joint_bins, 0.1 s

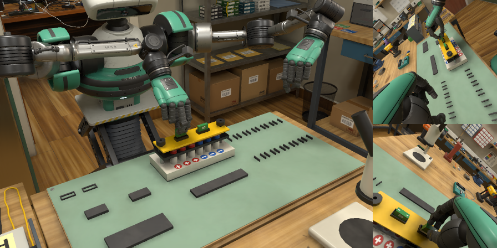R joints 125 30 -98 119 68 -83 91, 478 -4 1007, 9 0 -100, 100 -1 9, 4, tips 15 38 124, 24 57 125, 6 57 125, -10 42 56, -22 42 51. L joints 100 62 -62 74 116 -98 -57, 529 334 1063, 0 0 -100, -20 98 0, 19, tips 15 -23 124, 15 -70 125, 6 -43 75, -10 -40 66, -21 -39 60. Torso joints 195. Base. Camera 1207 -392 1475, -76 43 -49, 50 87 -3

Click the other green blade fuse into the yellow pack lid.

128 128 128 128 128 128 128 0 128 128 128 128 128 128 128 128 128 128 128 128 128 128 128 128 128 128 128 128 128 128 51 128 128 128 128 128 128 128 128 128 128 128 128 128 128 128 128 128 128 128
